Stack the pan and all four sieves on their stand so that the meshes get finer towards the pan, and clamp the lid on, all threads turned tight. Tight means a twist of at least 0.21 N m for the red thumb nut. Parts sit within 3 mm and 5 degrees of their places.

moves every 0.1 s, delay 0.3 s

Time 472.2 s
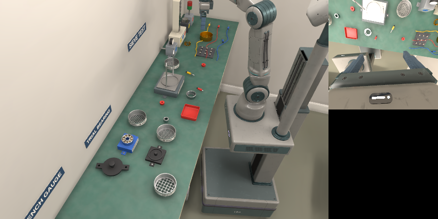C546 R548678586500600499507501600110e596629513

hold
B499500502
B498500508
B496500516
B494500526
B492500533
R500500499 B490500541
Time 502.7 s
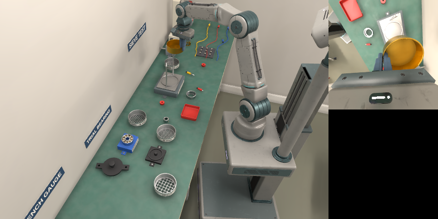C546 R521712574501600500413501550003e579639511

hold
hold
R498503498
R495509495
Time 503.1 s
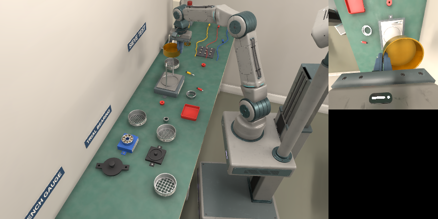C546 R519715574500600500406500533003e578640512

R493519494
R494527494
R497538497
R499546499e496508513
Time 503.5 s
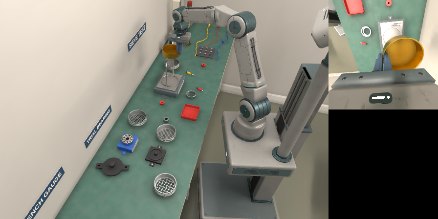C546 R517718573500600500406500534003e578640512

R500551500
R500552500
R500547500
R500540500
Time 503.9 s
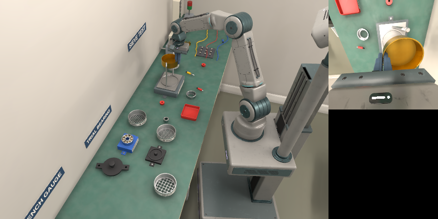C546 R516735572500600500406500534003e575642516

R500532500
R500525499
R500517499
R500511500
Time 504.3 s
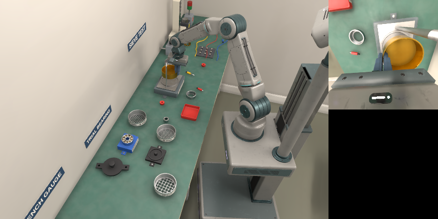C546 R516754572500600500406500534003e571648522

hold
R500501500
hold
hold
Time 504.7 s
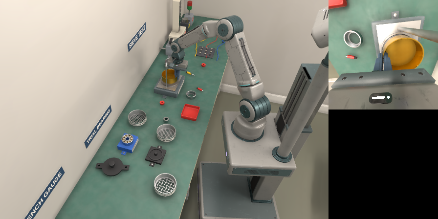C546 R516761572500600500406500534003e569651525

R500500500
R500502500
R500504500
R500505500
R500505500
R500504500
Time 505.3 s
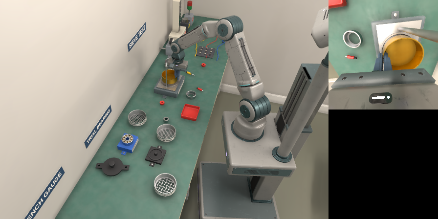C546 R516762572500600500406500534003e569651525

R500504499
R500504499
R500505500
R500505500500500501500
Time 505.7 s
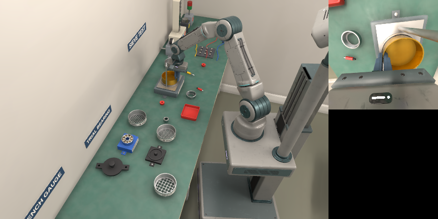C546 R516764572500600500406500534003e568652526

R500499500500500500500
hold
hold
R500499500500500501500
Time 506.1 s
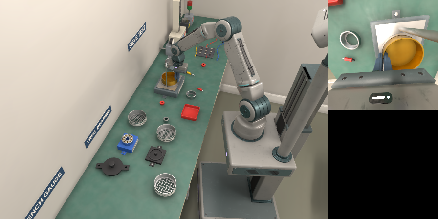C546 R516766572500600500406500534003e568653527

hold
hold
R500499500500500500523
R500500500
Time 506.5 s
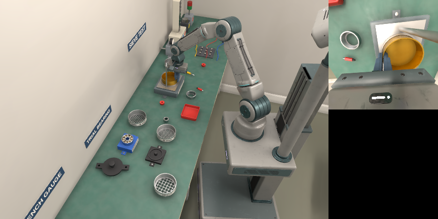C546 R516766572500600500406500534003e568653527

hold
hold
hold
hold
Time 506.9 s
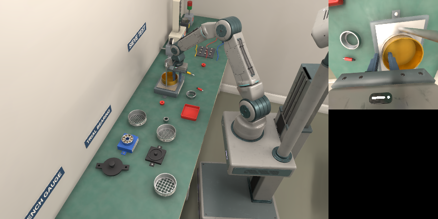C546 R516765572500600500406500534026e568653527

R500491499
R501480500500500500504
R501467500501501500500
R501459501500503500500
R502448504500505500500
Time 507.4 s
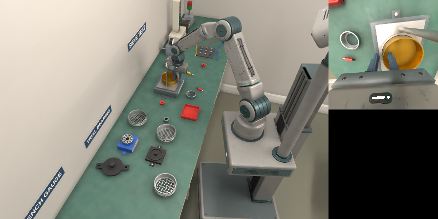C546 R516765572500600500406500534026e568652526

R506443510500506500500
R514449522500508500500
R522464536500509500500
R525488548500510500500
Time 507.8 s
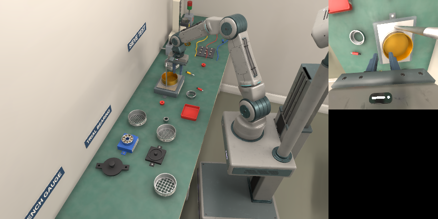C546 R516748572500600500407500537030e572646520

R522509554500510500500
R509520558500511500500
R496523559500511500500
R483527555500510500500
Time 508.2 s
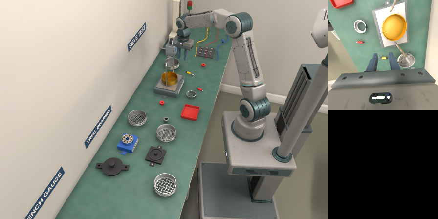C546 R524732586500600501413499549030e577645521

R477532548500510500500
R479538535501510500500
R485541523501510500500
R491538512501509500500
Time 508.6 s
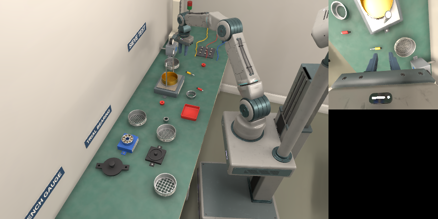C546 R523743612500600500422500563030e568668542

R495533506501507500500
R498524503501505500500
R499516501500504501500
R499508500
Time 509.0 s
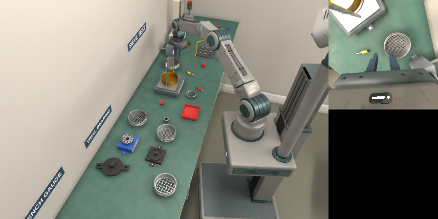C546 R518757621500600500430500572030e563680548

hold
hold
hold
hold
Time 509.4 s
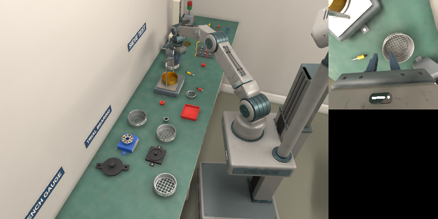C546 R517765621500600500435500576030e562683549

R500505499
R500510499
R500518499
R500522499
R501521499
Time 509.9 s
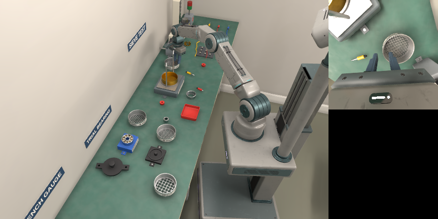C546 R517766621499600500435500576030e562683549

R500516500
R500510500
R500506500
hold
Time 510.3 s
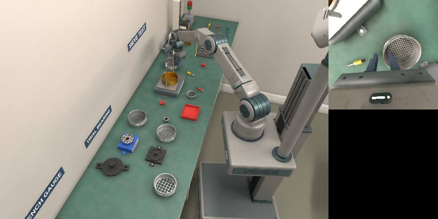C546 R517774621500600500435500576030e561686551

hold
R500500500500500499470
hold
hold
